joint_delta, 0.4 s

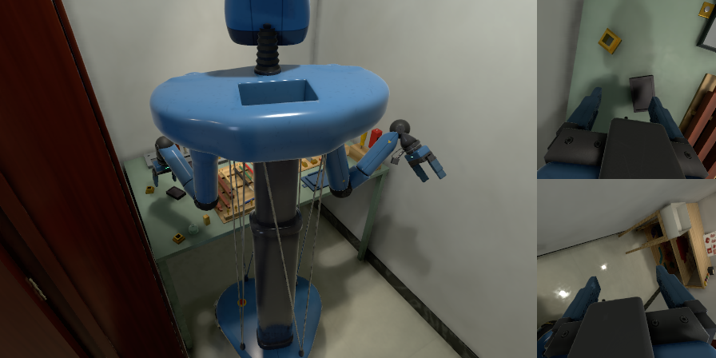R joints 80 10 133 -45 -107 -32, -3 -636 1092, -61 -47 -64, -71 -3 70, 94. L joints 34 2 118 -5 -107 -10, 392 452 902, 13 19 -97, 45 -89 -11, 79. Torso joints 691. Base. Camera -889 134 1851, 78 -11 -61, -15 -99 -1

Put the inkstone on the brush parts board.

R501500501501500499500 L489493515499495542500 B500500500
